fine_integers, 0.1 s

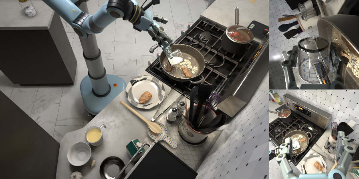R 671 -43 503, 65 55 -53, 65 -76 0, 104. L 632 156 127, 86 -49 -15, 9 43 -90, 78. Camera 965 -594 1036, -35 41 -85, 76 65 0
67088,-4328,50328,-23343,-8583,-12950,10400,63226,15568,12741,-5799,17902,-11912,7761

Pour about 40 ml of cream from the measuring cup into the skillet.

67053,-4348,50347,-23341,-8583,-12953,10400,63350,15636,12787,-6117,17932,-12174,6806
